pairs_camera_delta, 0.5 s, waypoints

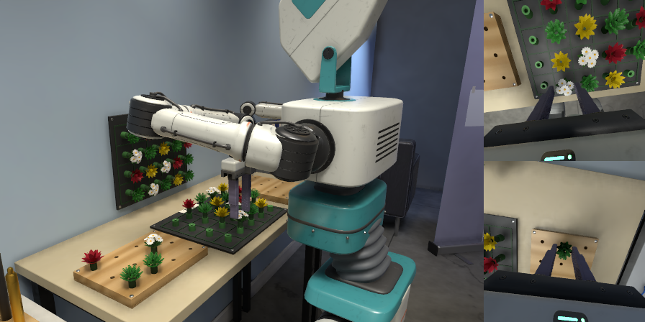R 25 41 1490, -1 97 25, 52 -21 83, 37. L -5 148 1054, 0 97 25, 52 -21 82, 53. Base. Camera 489, 0 -97 -25

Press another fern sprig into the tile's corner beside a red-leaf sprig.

R: position x=+20 y=-23 z=-68 rotation rx=-0.1 ry=+0.3 rz=-0.3 grip=-3 | L: position x=-50 y=-14 z=-66 rotation rx=-0.1 ry=-0.2 rz=+0.0 | base forward=-1 left=+0 turn_left=+0.0
